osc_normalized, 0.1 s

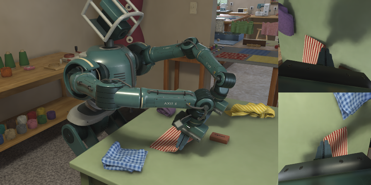R 502 -200 838, -36 2 -93, -93 -1 36, 2. L 497 42 839, -37 0 -93, 93 0 -37, 3. Base. Camera 849 -977 1362, -52 78 -35, 83 55 -2

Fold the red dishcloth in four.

[0.019, 0.000, -0.018, -0.001, 0.048, 0.001, 0.99, 0.017, 0.002, -0.017, 0.000, 0.034, -0.004, 1.00, 0.000, 0.000, 0.000]
